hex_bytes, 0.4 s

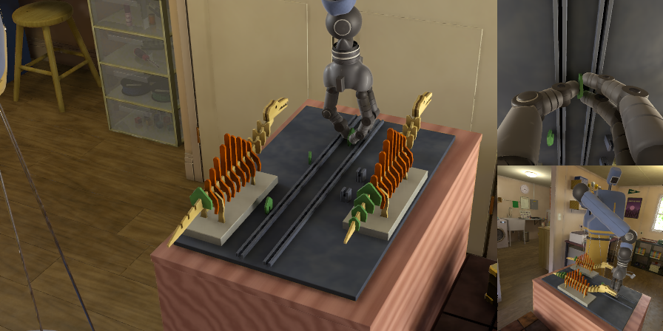R 190 886 1540, 8 100 -4, 88 -9 -47, 0, tips 0 -12 176, 15 12 177, -15 11 178. Base. Camera 927, -3 53 85, 100 5 0

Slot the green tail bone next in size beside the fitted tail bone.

7FD7FE817800800800FFF800800800800800800800800800800800800
